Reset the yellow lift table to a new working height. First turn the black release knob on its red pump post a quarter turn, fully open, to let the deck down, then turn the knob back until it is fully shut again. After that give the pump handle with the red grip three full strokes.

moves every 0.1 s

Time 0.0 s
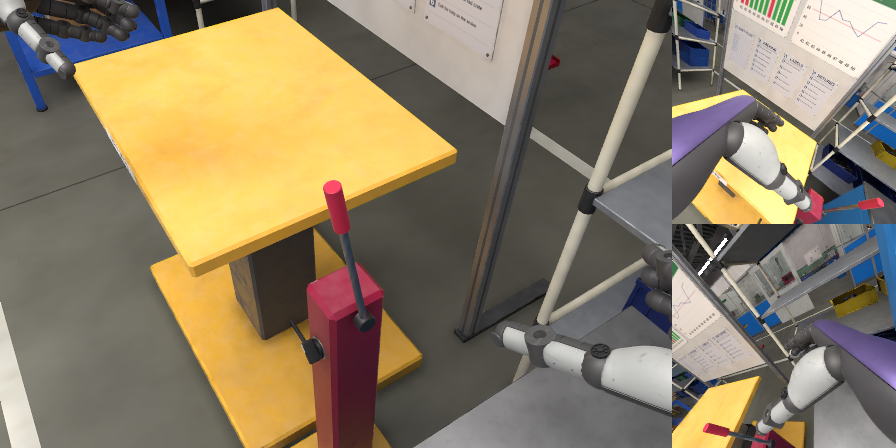C544 R567623350459536584589497545168t526482716i537682718m507683719r478684713l451681680e487688264 L399615480584551479478496403168t526518716i537318718m507317719r478316713l451319680e278682425

R499499499 L499499499t500499500i500501500m500501500r500501500l500501500
R499499499 L500501497501501500500t500491501i500509501m500509500r500509500l500507504
L502505493503502499500t500487501i500514501m500512500r500512500l500508504
L506513487506504498500t500485501i500513500m500512500r500512500
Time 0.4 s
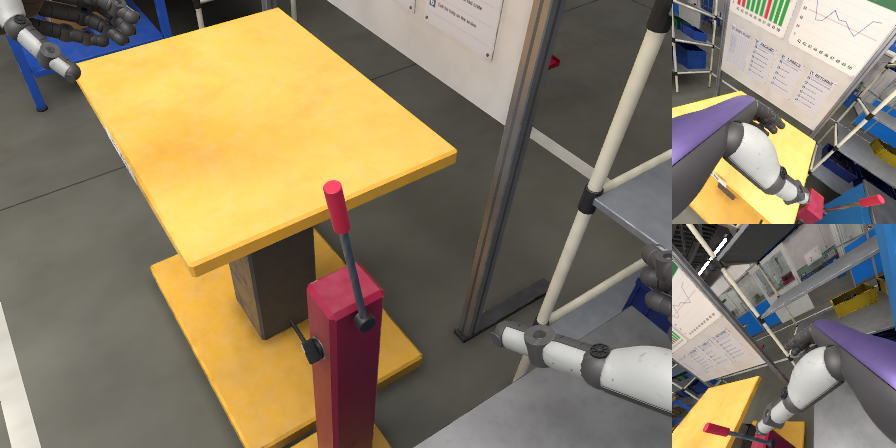C544 R567623350458536583589497546168t526482716i537682718m507683719r478684713l451681680e486688264 L400617478583551479476499403152t527507717i537330720m507327719r478327713l451328685e278684424

L510520480510506498500t500487500i500511500m500512500r500512500l501507503
L515527475512508497500t500487500i500512500m500512500r500512500l500509504
L518531471514509496500t500488500i500512500m500512500r500512500l499513504
L519534469515508496500t500487500i500512500m500512500r500512500l499512503
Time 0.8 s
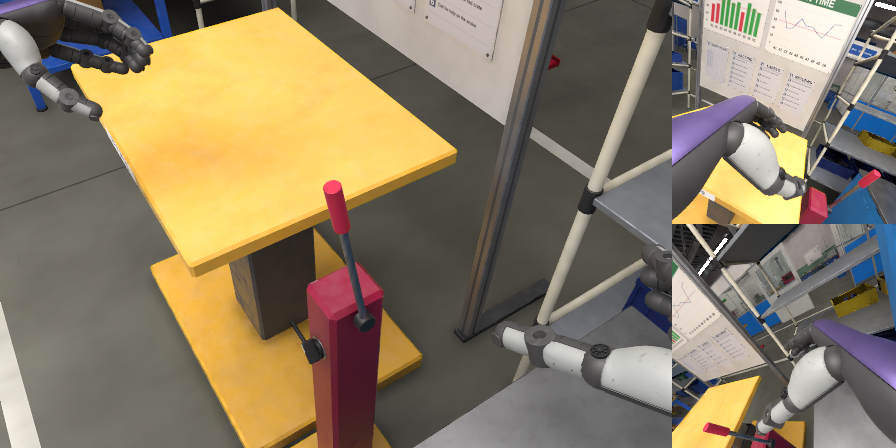C544 R567623350458536583589497546168t526482716i537682718m507683719r478684713l451681680e487688264 L407629468582553479464520409120t527490718i537346719m507343719r478342713l453347692e278697411

L520535468515507496500t500489500i500512500m500512500r500512500l500512500
L521536467515506496500t500490500i500512500m500512500r500512500l499504498
L522537467515506496500t500490500i500512500m500512500r500512500
L522538468515505496500t500490500i500512500m500512500r500512500l499507499
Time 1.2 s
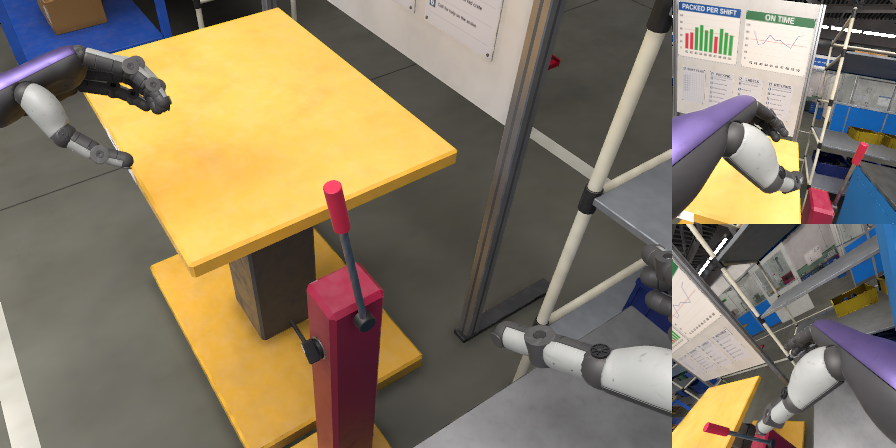C544 R567623350458536583589497546168t526482716i537682718m507683719r478684713l451681680e487688264 L417645454583554485458543420090t527477718i537362719m507359719r478358713l452355691e278712390

L522538469515504496500t500491500i500512500m500512500r500512500l500512500e507526450
L522539469515504496500t500491500i500512500m500512500r500512500l500512500e506523450
L522539469515503496500t500491500i500512500m500512500r500512500l500512500e502518454
L522541470515502496500t500491500i500512500m500512500r500512500l500512500e497513459
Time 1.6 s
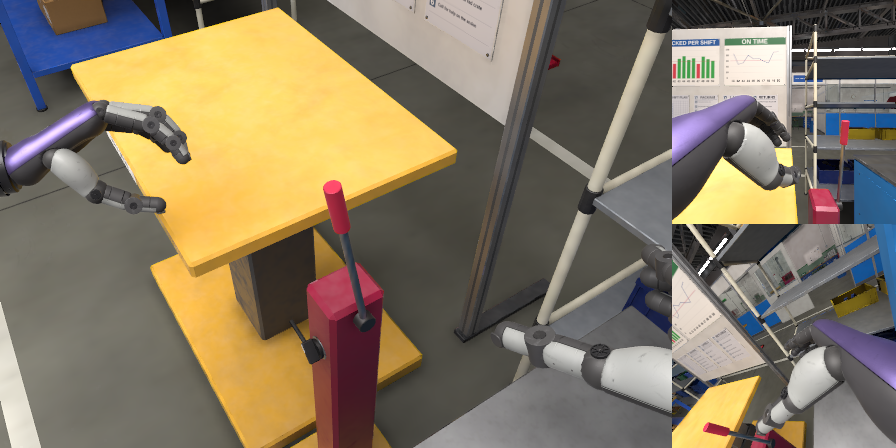C544 R567623350458536583589497546168t526482716i537682718m507683719r478684713l451681680e487688264 L427661442585552495457564436063t527465718i537377720m507375719r478374713l452372691e276721367

L522541471515502497500t500490500i500505500m500511500r500511500l500505500e494508465
L522542471516502497500t500490500i500505500m500505500r500505500l500505500e491503473
L522542472516501497500t500501500i500501500m499500500r500503500e487499484
L521545473515501498500t500493498i500507499m500503499e483495497
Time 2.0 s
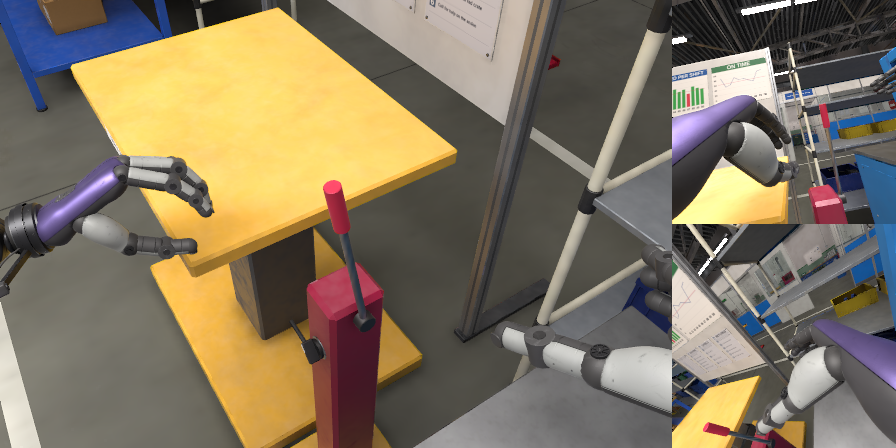C544 R567623350458536583589497546168t526482716i537682718m507683719r478684713l451681680e487688264 L437679431587548508460580456050t526458718i537383719m507381719r478382713l452379691e269723351

L521545474516501499500t500496500i500501500m500502500e479489515
L521546476516500500500t500490498i500504499m500502499e476483535
L520548477516500500500t501481496i500509498m500505499e479478552
L519549478516501501500t500498500i500501500m500501500e488477560
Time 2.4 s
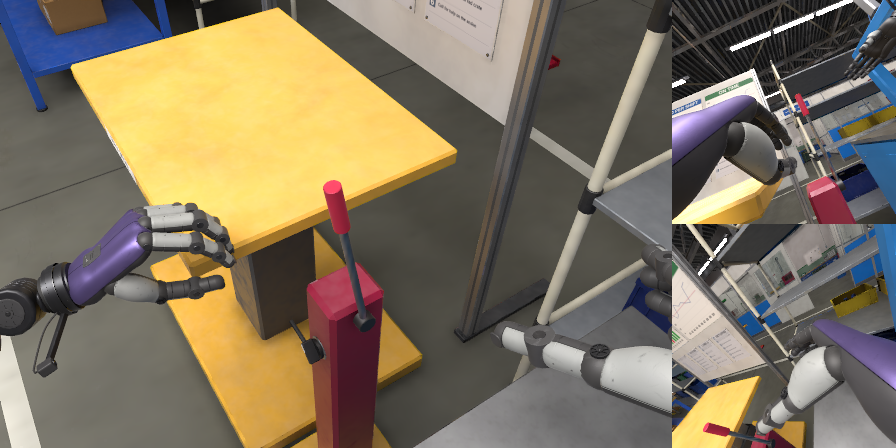C544 R567623350459536583589497545168t526482716i537682718m507683719r478684713l451681680e487688264 L446695423588543521462589475032t527446715i537389718m507385718r478383713l452379691e256716358

L518550480517500502500t500494499i500502499m500503499e501482555
L517548481517500503500t499511503i500492501m500497501
L517549483517500504500
L516548485516501505500
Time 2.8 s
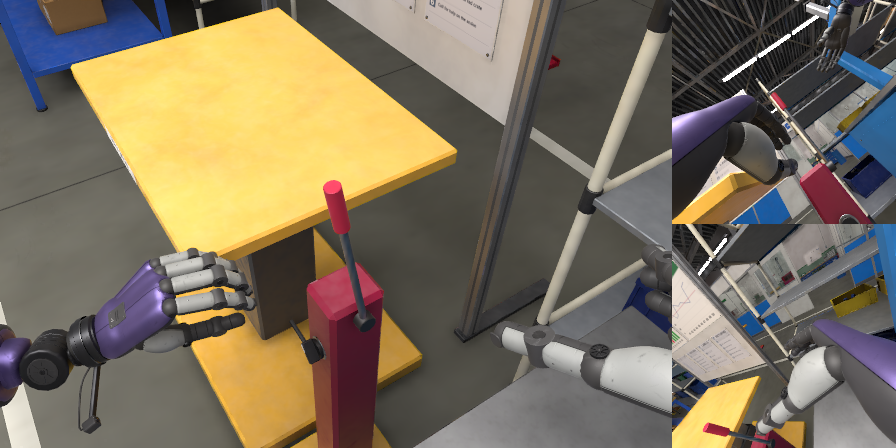C544 R567623350459536583589497545168t526482716i537682718m507683719r478684713l451681680e486688264 L453716416586536536462593498038t526449717i537385719m507384719r478383713l452379691e257712370

L515548487516500505500i500499501
L514547489516499505500
L513548490516499506500e528510507
L511547493516498507500e527509505
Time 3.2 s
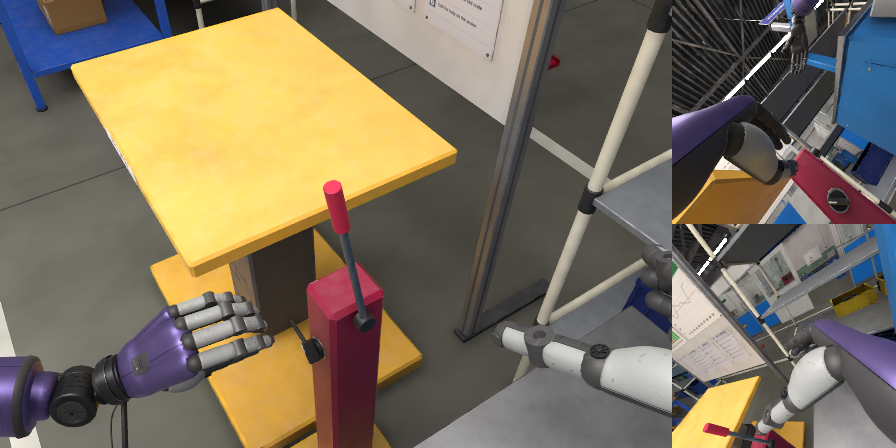C544 R567623350459536584589497545168t526482716i537682718m507683719r478684713l451681680e486688264 L459738411582527550457587524042t526452718i537384720m507384719r478383713l452379691e266716371

L509547495516497507500
L507545496515497507500
L506543497514497507500
L505539499512498507500
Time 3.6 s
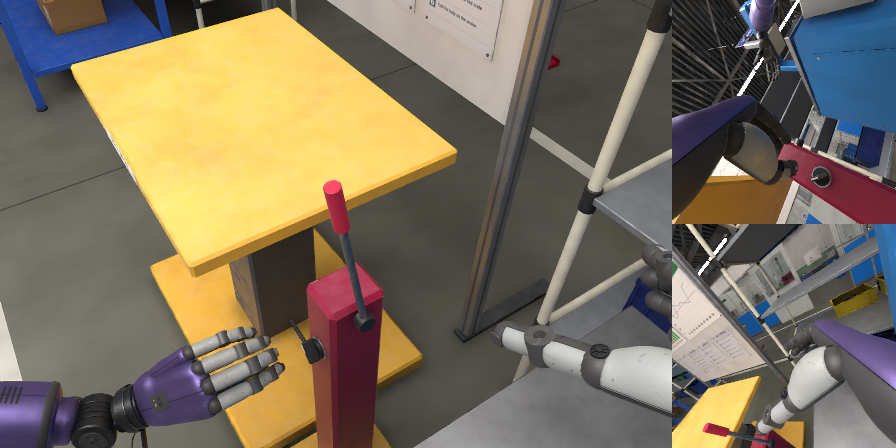C544 R567623350459536583589497545168t526482716i537682718m507683719r478684713l451681680e486688264 L462758410578519560450576541042t526452718i537384720m507384719r478383713l452379691e275721368

L503533500510498507500
L501523501507498506500
L500515500504499505500
L500507500502499503500
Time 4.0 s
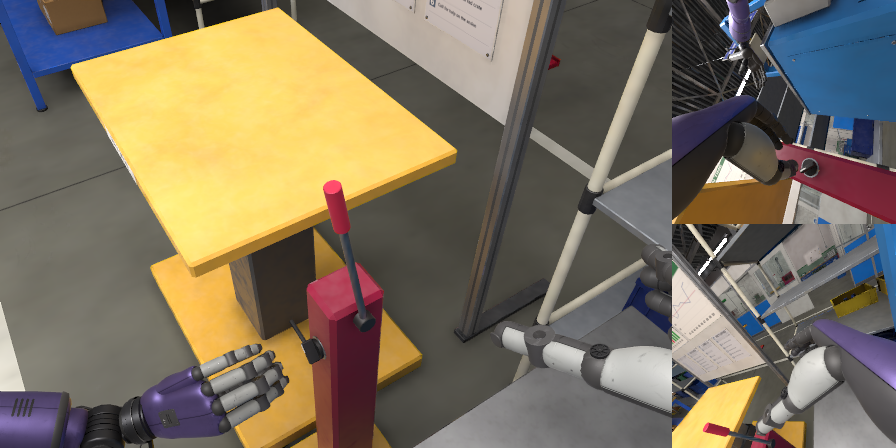C544 R567623350459536583589497545168t526482716i537682718m507683719r478684713l451681680e486688264 L463766411575516564445568548042t526452718i537384720m507384719r478383713l452379691e280723366

L500502500
hold
hold
hold
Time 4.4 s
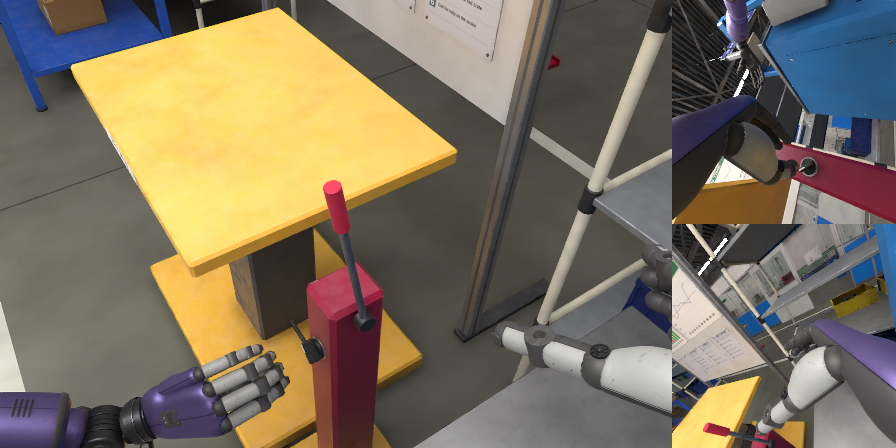C544 R567623350459536583589497545168t526482716i537682718m507683719r478684713l451681680e486688264 L463767411575517564444567548042t526452718i537384720m507384719r478383713l452379691e280723365

hold
hold
L498498499
hold
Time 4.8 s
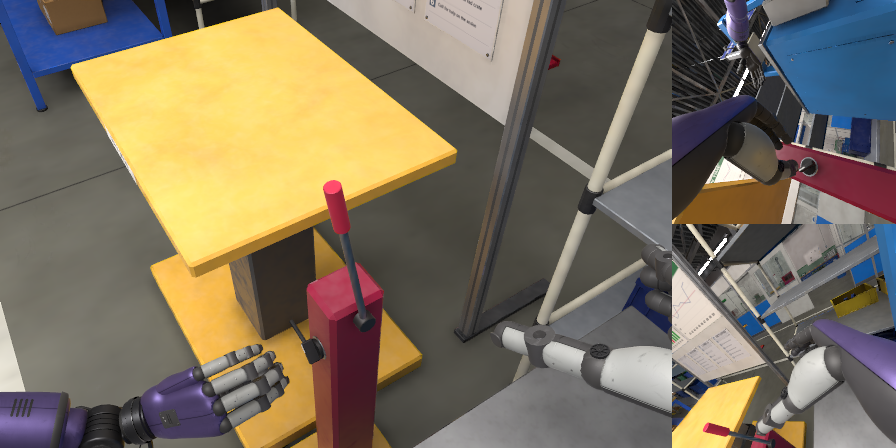C544 R567623350459536583589497545168t526482716i537682718m507683719r478684713l451681680e486688264 L463767411575517564444567548042t526452718i537384720m507384719r478383713l452379691e280723365

hold
hold
L503504506501502498500t500495500i500506500m500505500r500505500l500505500
L507509513502504496500
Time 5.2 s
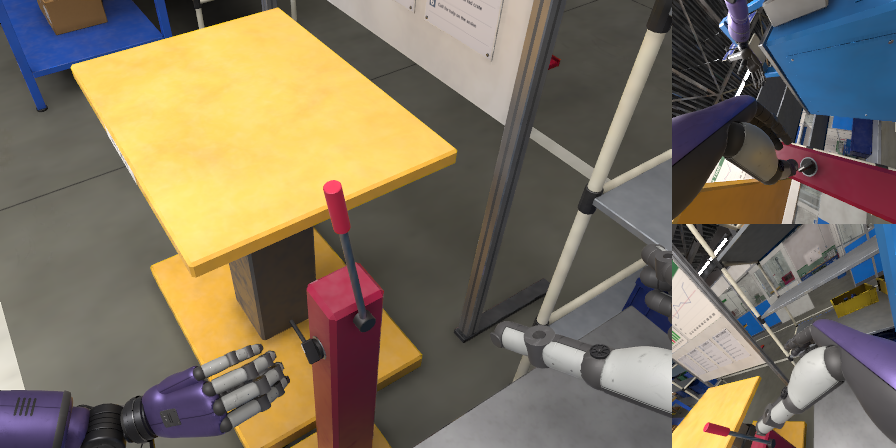C544 R567622350459536584589497545168t526482716i537682718m507683719r478684713l451681680e486688264 L463768413576515563446568549036t526449718i537387720m507386719r478385713l452382691e281723366

L512513520503506495500t500495500i500506500m500505500r500505500l500505500
L517514524504506494500t500496500i500506500m500505500r500505500l500505500
L521511525504506495500t500496500i500506500m500505500r500505500l500505500
L523509523503505497500t500496500i500506500m500505500r500505500l500505500
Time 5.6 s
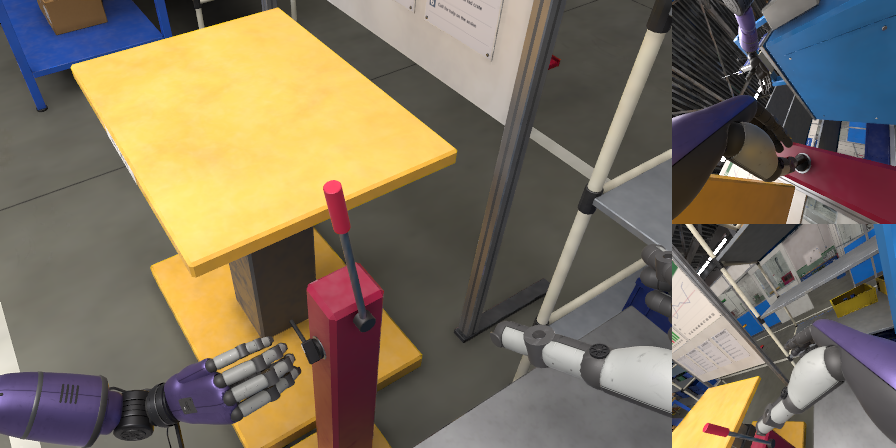C544 R567623350459536584589497545168t526482716i537682718m507683719r478684713l451681680e486688264 L471773422583502556459570558024t527444718i537395720m507393719r478392713l452388691e298722378

L523505520501503499500t500496500i500506500m500505500r500505500l500505500e551495518
L520503515500502500500t500496500i500506500m500505500r500505500l500505500
L515501511500500501500t500496500i500506500m500505500r500505500l500505500
L509500506t500496500i500507500m500505500r500505500l500505500
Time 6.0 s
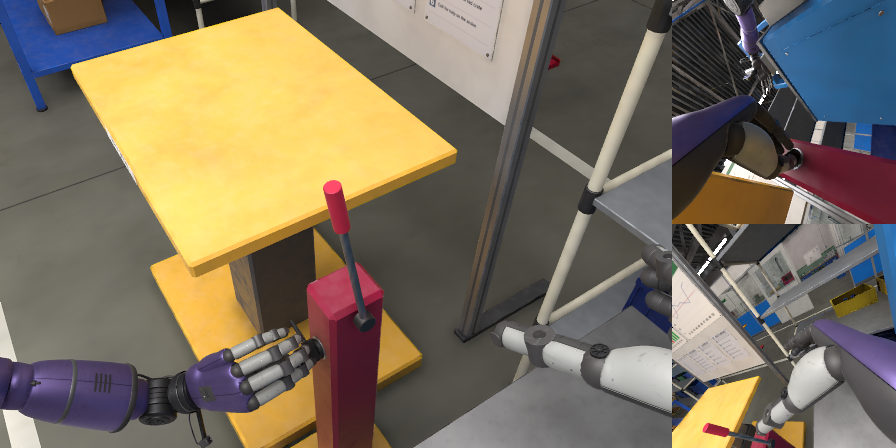C544 R567623350459536584589497545168t526482716i537682718m507683719r478684713l451681680e486688264 L479775428585498553463571561012t527439718i537402720m507399719r478398713l451395691e315720383

L503499503t499496500i500504500m500505500r500505500l500506500
L500499501t499496500i500501499m500505500r500505500l500506500
Lt500501500m500505500r500505500l501506500
Lt500494498i500508498m500502499r500508500l501507500
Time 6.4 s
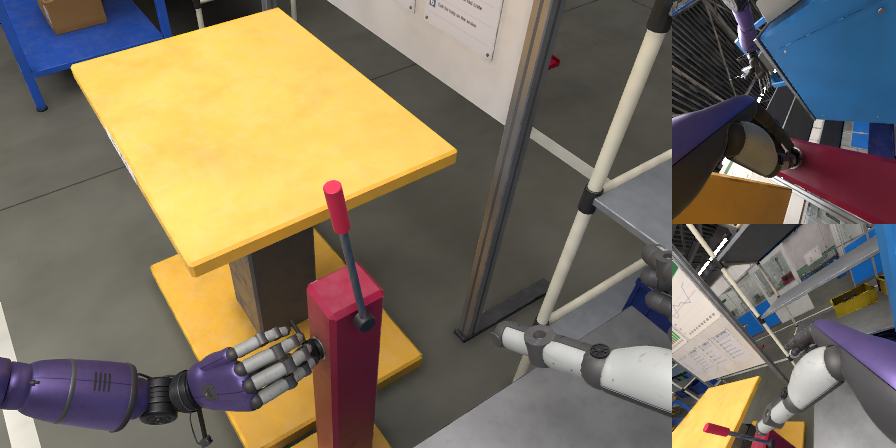C544 R567623350459536583589497545168t526482716i537682718m507683719r478684713l451681680e486688264 L479774428584500554462570560008t526437718i537402720m507403720r478405713l452403691e315720383

L499499501501500501500t502481494i499516496m500504497r500506500
L499500501505500503500t503469489i498521493m501507496
L499501501510500506500t503466487i498522491m501508495
L499501501517500510500t503466487i498523491m501509496r500501500l500501500
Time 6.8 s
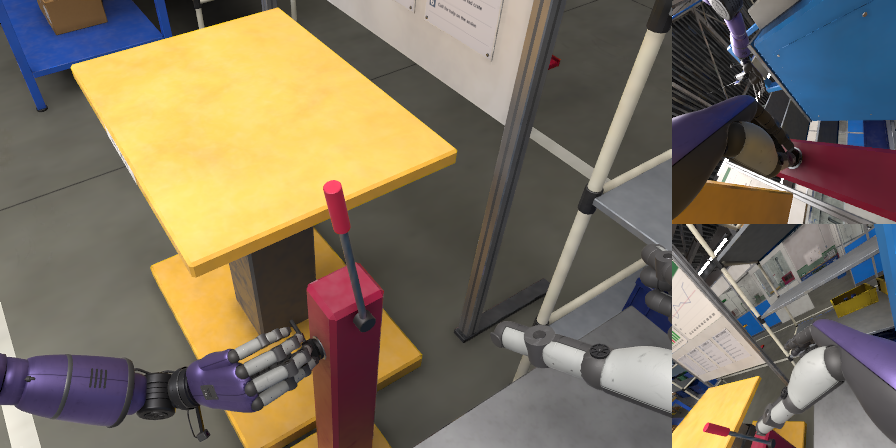C544 R567623350459536583589497546168t526482716i537682718m507683719r478684713l451681680e486688264 L479775428584500554457561567004t527434717i536403721m507405718r478410713l452407691e312719385

L499501501523500514500i499525491
L498501501526501517500i499526490m500506497
L498502502527501518500m500504498
L499502502527501517500
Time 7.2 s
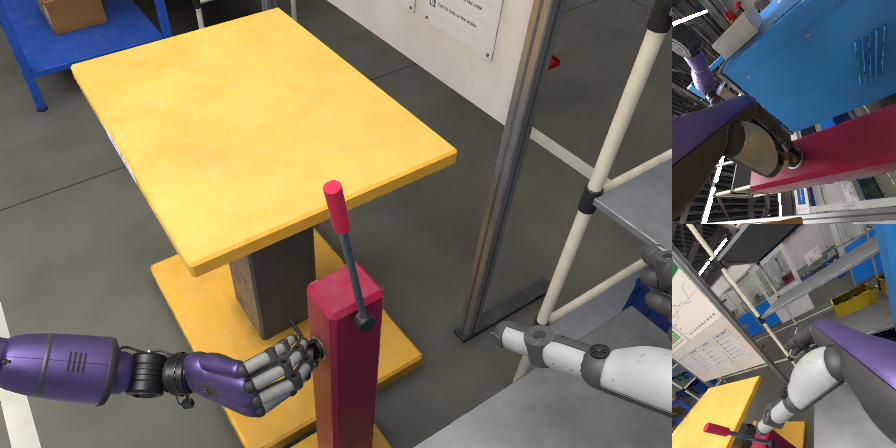C544 R567623350458536583589497546168t526482716i537682718m507683719r478684713l451681680e486688264 L479775428584500555446520582004t528435717i538403721m507406718r478411713l452408691e299715392

L498502502527501517500
L498501503526502517500
L498501502526502517500
L498501502526502517500
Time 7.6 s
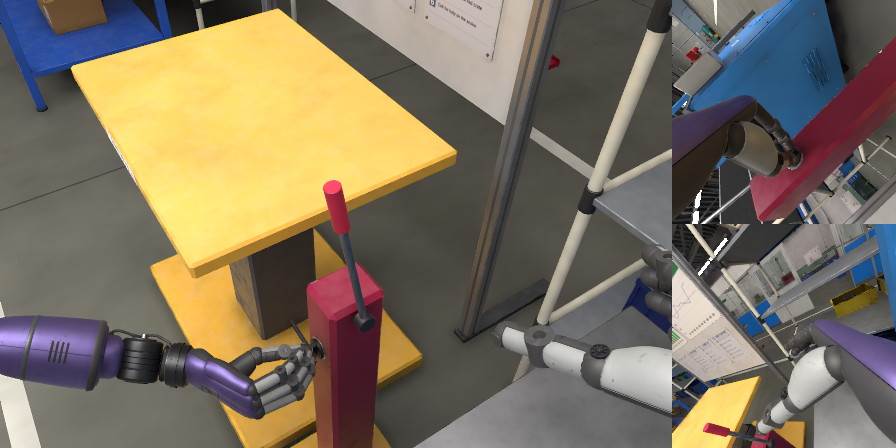C544 R567623350459536584589497545168t526482716i537682718m507683719r478684713l451681680e486688264 L479775428584500554447478582004t528435717i538403721m507406718r478411713l452408691e292710399

L498501502526501517500
L498501502526501517500
L498500503526501517500
L498500503525501517500e524481529
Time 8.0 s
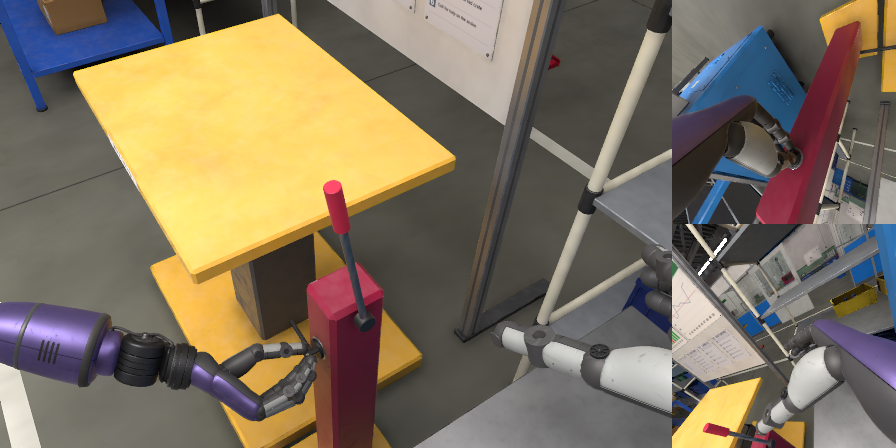C544 R567623350459536584589497545168t526482716i537682718m507683719r478684713l451681680e486688264 L478775429584500554458435564004t528435717i538403721m507405718r478411713l452408691e292704408

L498500502524501516500
L498500502522501514500
L499500502519500512500e529488518
L498499503514500509500t499466487m500503499
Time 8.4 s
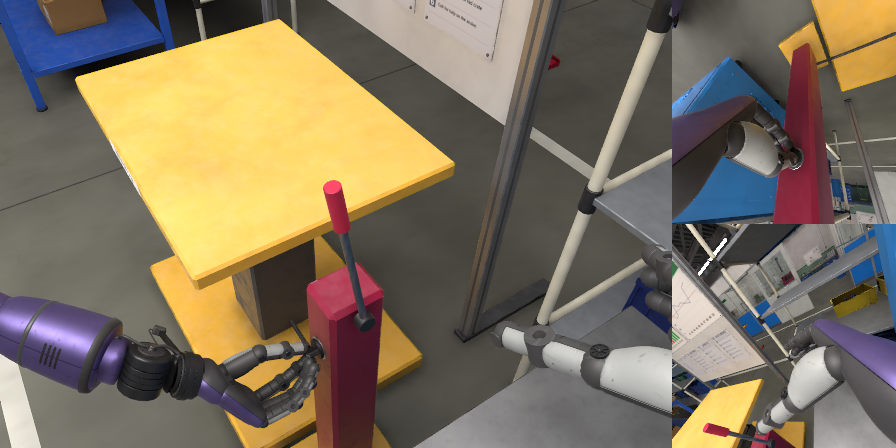C544 R567623350459536584589497545168t526482716i537682718m507683719r478684713l451681680e486688264 L478775429585499553476410536004t531435718i538401722m508409717r478411713l452408691e299699414

L498499504509500507500
hold
Lt495467487m500503498
hold
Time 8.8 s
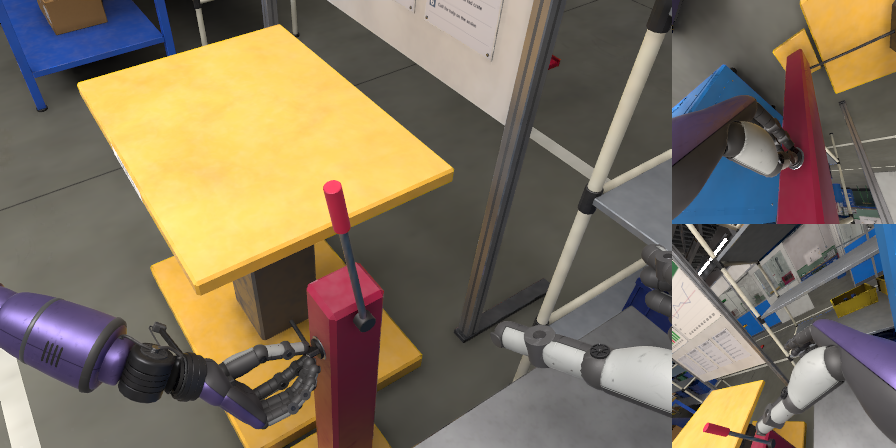C544 R567623350459536583589497545168t526482716i537682718m507683719r478684713l451681680e487688264 L478775429585501553480408533004t532435718i538400722m507410716r478411713l452408691e302697417

hold
hold
Lt494467487
hold
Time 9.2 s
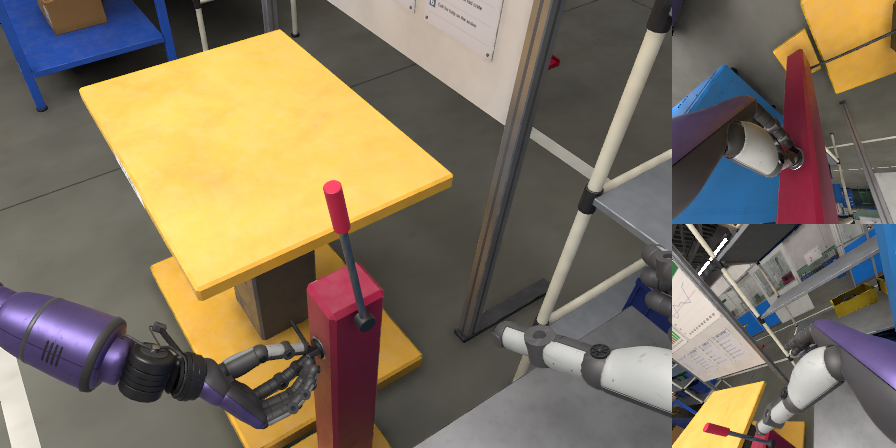C544 R567623350459536583589497545168t526482716i537682718m507683719r478684713l451681680e487688264 L478775429585501553480408533004t532435718i538400722m507410716r478411713l452408691e302697417

Lt493468487
hold
hold
hold
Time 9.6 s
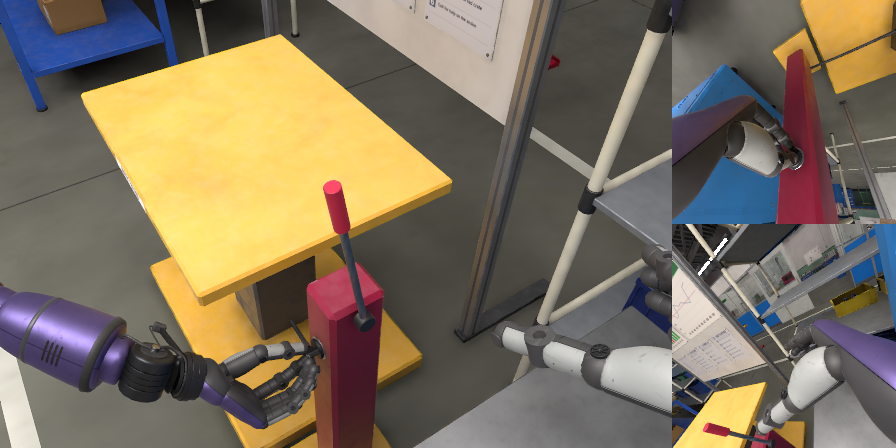C544 R567623350459536583589497545168t526482716i537682718m507683719r478684713l451681680e487688264 L478775429585501553480408533004t532435718i538400722m507410716r478411713l452408691e302697417

Lt492468487
hold
hold
L498500504503499501500t491468487m500502499
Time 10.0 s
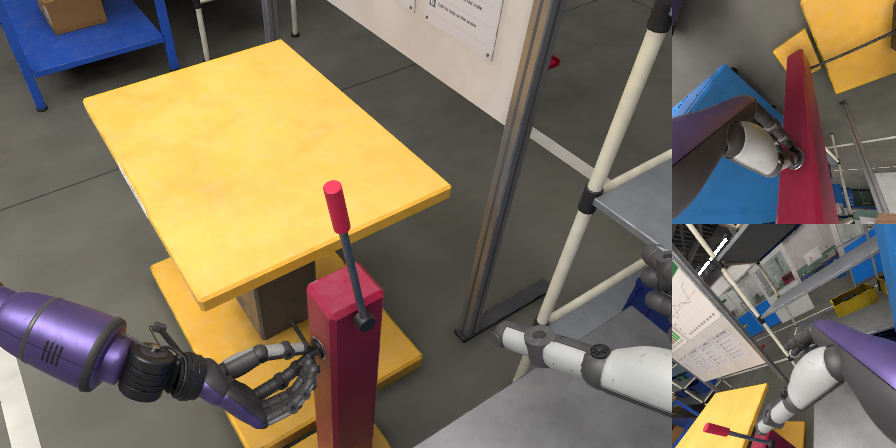C544 R567623350459536583589497545168t526482716i537682718m507683719r478684713l451681680e487688264 L478775429585501553480408533004t531435718i538400722m507410716r478411713l452408691e302697417

hold
hold
Lt490468487
hold
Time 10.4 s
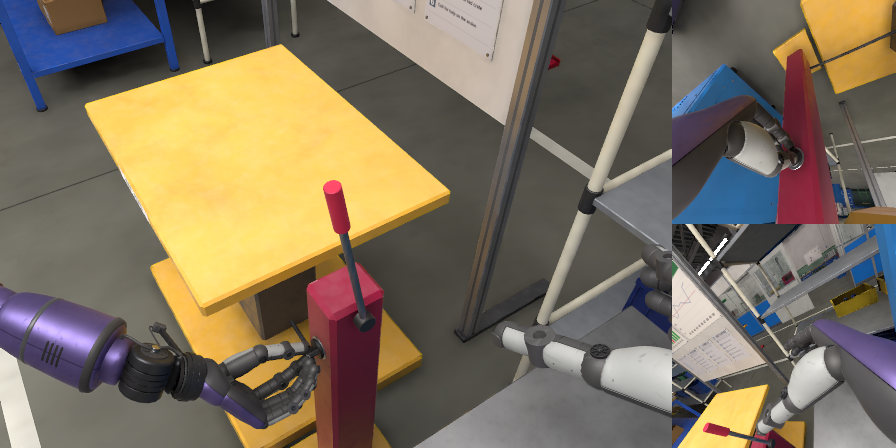C544 R567623350459536583589497545168t526482716i537682718m507683719r478684713l451681680e487688264 L478775429585501553480408533004t531435718i537400722m507410716r478411713l452408691e302697417

hold
hold
Lt489468487
hold
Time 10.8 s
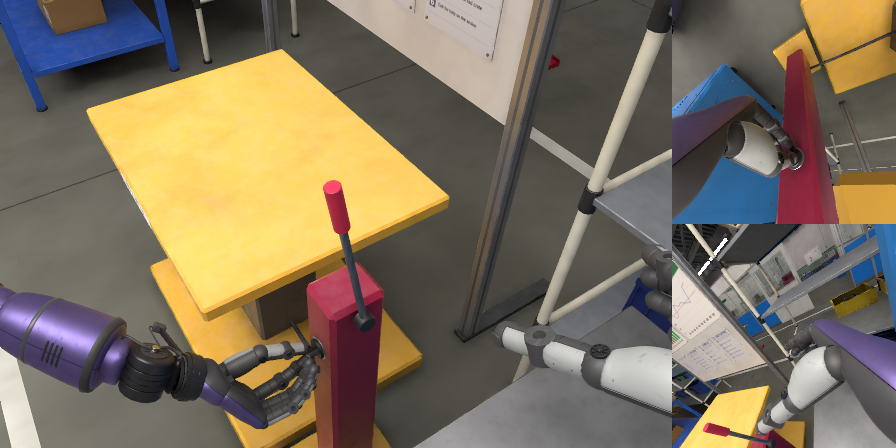C544 R567623350459536583589497545168t526482716i537682718m507683719r478684713l451681680e487688264 L478775429585501553480408533004t531435718i537400722m507410716r478411713l452408691e302697417

hold
Lt488468487
hold
hold
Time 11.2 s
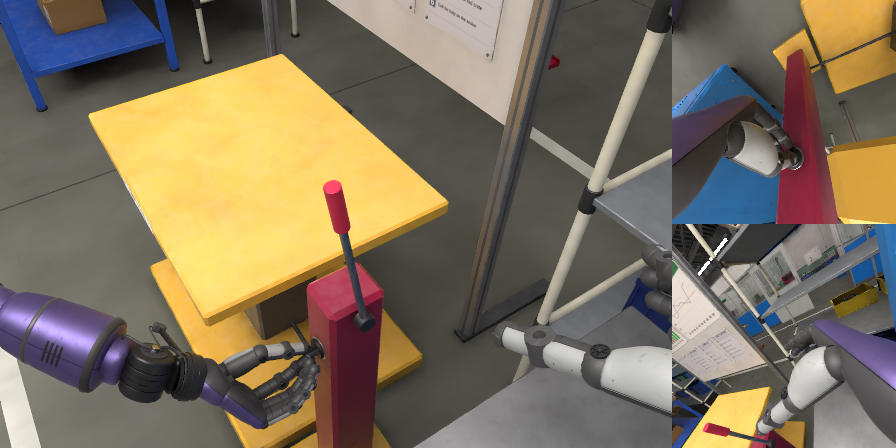C544 R567623350459536583589497545168t526482716i537682718m507683719r478684713l451681680e487688264 L478775429585501553480408533004t531435718i537400722m507410716r478411713l452408691e302697417

Lt487468487m501502500
hold
hold
hold
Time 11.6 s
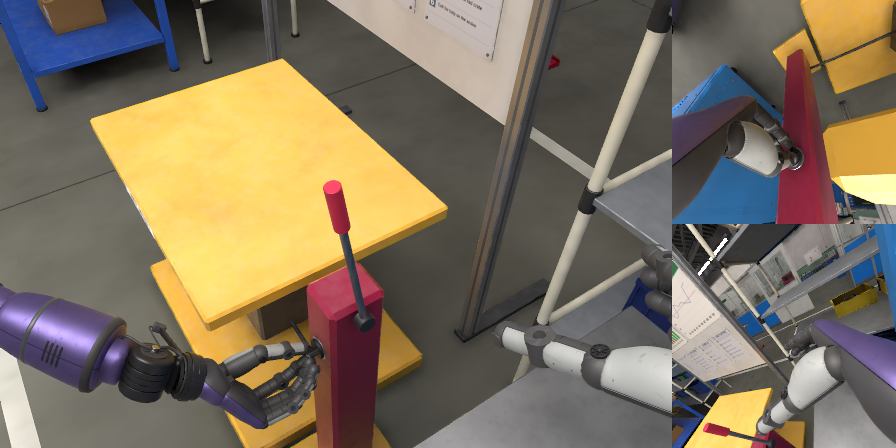C544 R567623350459536583589497545168t526482716i537682718m507683719r478684713l451681680e487688264 L478775429585501553480408533004t531435718i537400722m508410717r478411713l452408691e302697417

Lt486468487m500501499
hold
hold
hold
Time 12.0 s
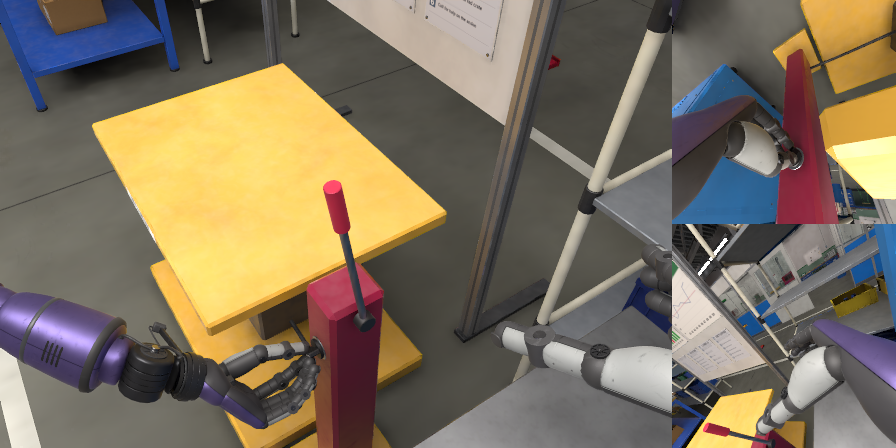C544 R567623350459536583589497545168t526482716i537682718m507683719r478684713l451681680e487688264 L478775429585501553480408533004t531435718i537400722m508410717r478411713l452408691e302697417

Lt485469487i498529489
hold
hold
hold
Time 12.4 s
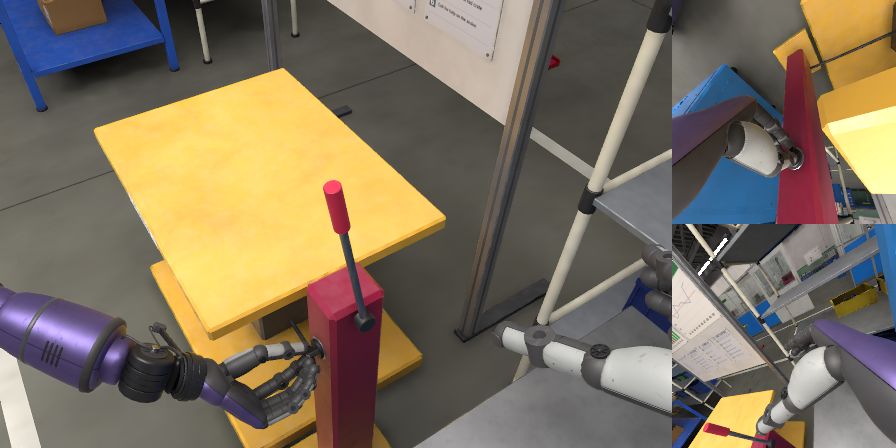C544 R567623350459536583589497545168t526482716i537682718m507683719r478684713l451681680e487688264 L478775429585501553480408533004t531435718i538400722m508410717r478411713l452408691e302697417

hold
hold
hold
hold
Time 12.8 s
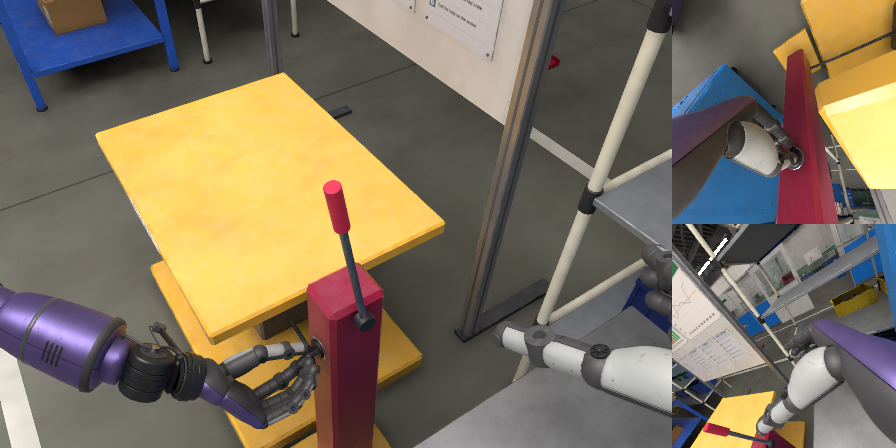C544 R567623350459536583589497545168t526482716i537682718m507683719r478684713l451681680e487688264 L478775429585501553480408533004t531435718i538400722m508410717r478411713l452408691e302697417

hold
hold
hold
hold
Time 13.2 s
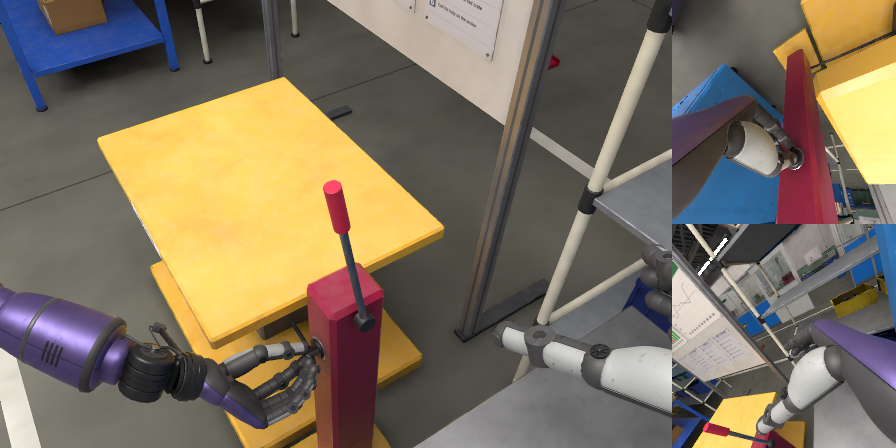C544 R567623350459536583589497545168t526482716i537682718m507683719r478684713l451681680e487688264 L478775429585501553480408533004t531435718i538400722m508410717r478411713l452408691e302697417

hold
hold
hold
hold
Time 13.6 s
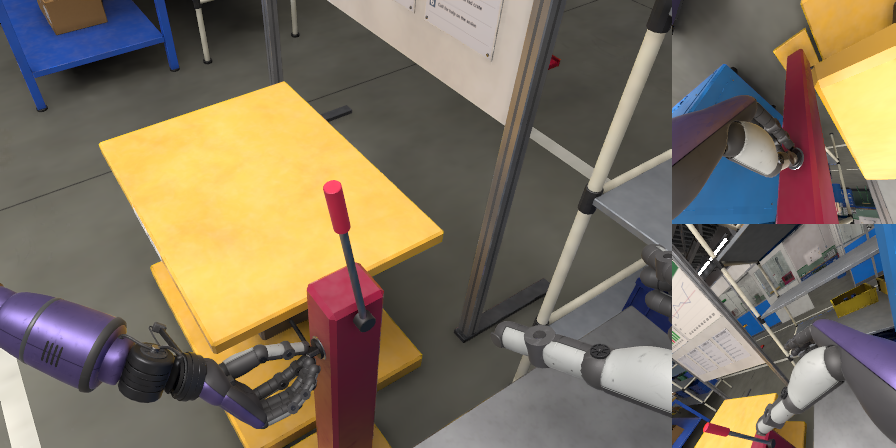C544 R567623350459536583589497545168t526482716i537682718m507683719r478684713l451681680e487688264 L478775429585501553480408533004t531435718i538400722m508410717r478411713l452408691e302697417

hold
hold
hold
hold
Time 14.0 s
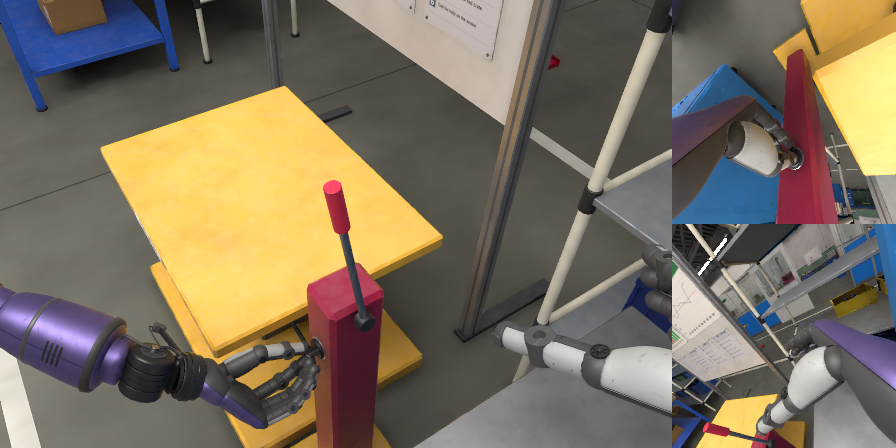C544 R567623350459536583589497545168t526482716i537682718m507683719r478684713l451681680e487688264 L478775429585501553480408533004t531435718i538400722m508410717r478411713l452408691e302697417

hold
hold
hold
hold
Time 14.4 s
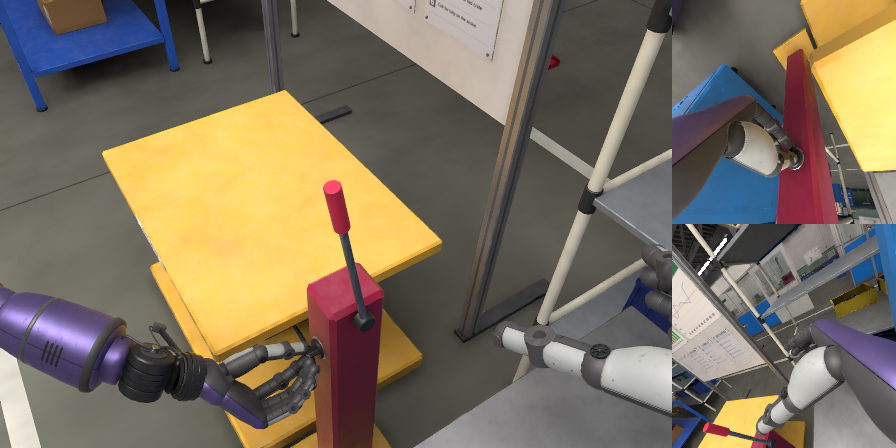C544 R567623350459536583589497545168t526482716i537682718m507683719r478684713l451681680e487688264 L478775429585501553480408533004t531435718i538400722m508410717r478411713l452408691e302697417

hold
hold
hold
hold
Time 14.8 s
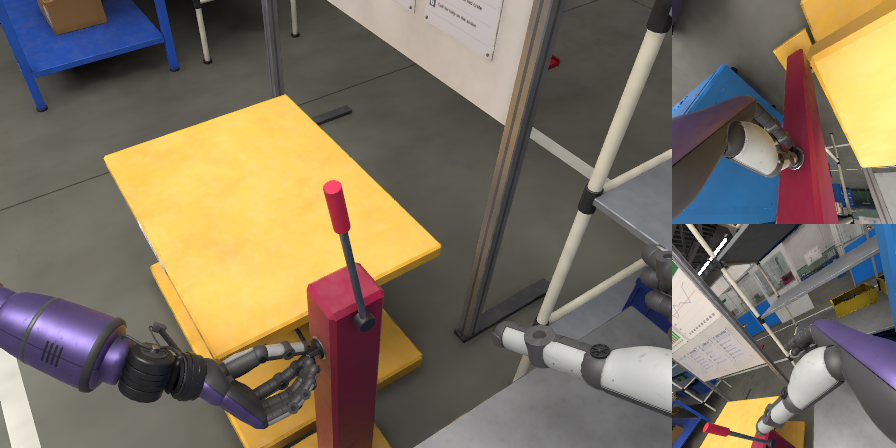C544 R567623350459536583589497545168t526482716i537682718m507683719r478684713l451681680e487688264 L478775429585501553480408533004t531435718i538400722m508410717r478411713l452408691e302697417

hold
L499500503499499498500
L499500503493499495500m500501500
L499501503486500491500
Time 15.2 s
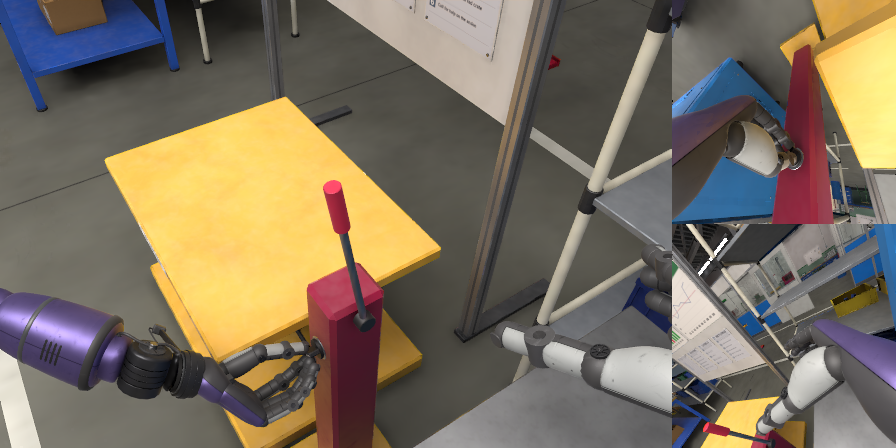C544 R567623350458536583589497546168t526482716i537682718m507683719r478684713l451681680e487688264 L478775429584501554474413542004t529435718i538402721m508409717r478411713l452408691e300698416

L499501502481500487500
L500501501478500485500
L500501500477499485500
L500500500476499484500m500508497
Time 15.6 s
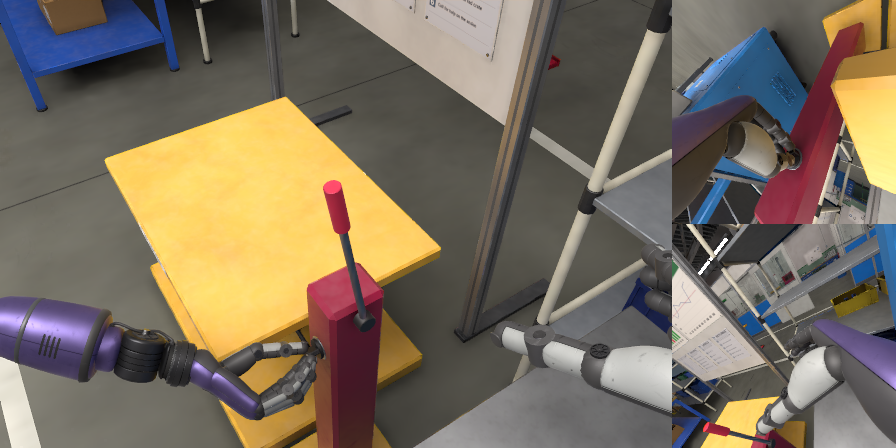C544 R567623350458536583589497546168t526482716i537682718m507683719r478684713l451681680e487688264 L478775429585501553458441569005t523436717i538407720m507402719r478411713l452408691e292702410

L501500499476499484500i497522491
L501499499476499484500i497519492m501513496
L501497499476498484500t497467488i497516493m501515495e516517480
L502496499475498483500
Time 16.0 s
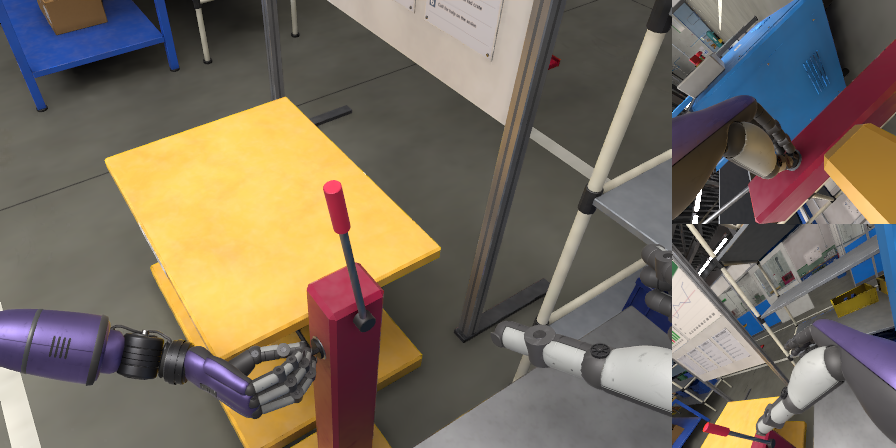C544 R567623350458536583589497546168t526482716i537682718m507683719r478684713l451681680e487688264 L478776428586501552449483584006t517438717i536412718m508399720r478411713l452408691e292708402

L502496500475497483500t501466488m500517493
L502495500475497484500
L501495500475497485500
L501495501475497484500t503466488i499514494m501517493
